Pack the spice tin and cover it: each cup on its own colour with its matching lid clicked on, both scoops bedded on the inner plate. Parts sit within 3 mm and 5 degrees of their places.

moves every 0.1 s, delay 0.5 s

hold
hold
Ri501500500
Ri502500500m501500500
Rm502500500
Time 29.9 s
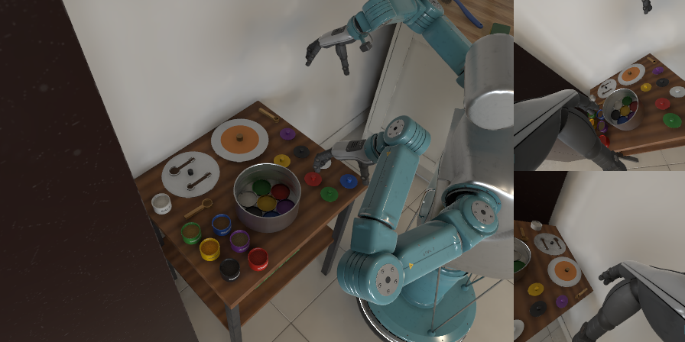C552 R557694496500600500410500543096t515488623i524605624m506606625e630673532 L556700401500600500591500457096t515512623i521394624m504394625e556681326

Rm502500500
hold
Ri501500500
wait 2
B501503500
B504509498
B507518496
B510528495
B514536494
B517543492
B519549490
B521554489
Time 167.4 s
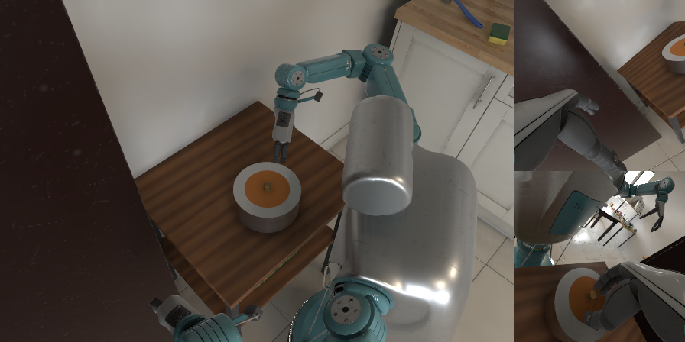C552 R523731444498600501474501404042t515518624i524575625m506575626e591693496 L471696306500600500575500434096t515512623i521394624m504394625e522684238

hold
hold
hold
hold
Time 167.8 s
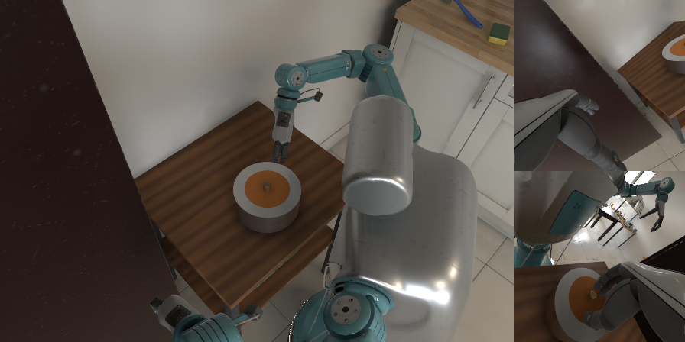C552 R523731444498600501474501404042t515518624i524575625m506575626e591693496 L471696306500600500575500434096t515512623i521394624m504394625e522684238

hold
hold
hold
hold
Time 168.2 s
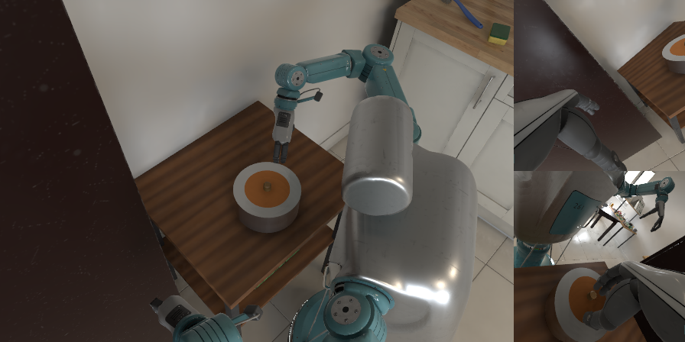C552 R523731444498600501474501404042t515518624i524575625m506575626e591693496 L471696306500600500575500434096t515512623i521394624m504394625e522684238

done
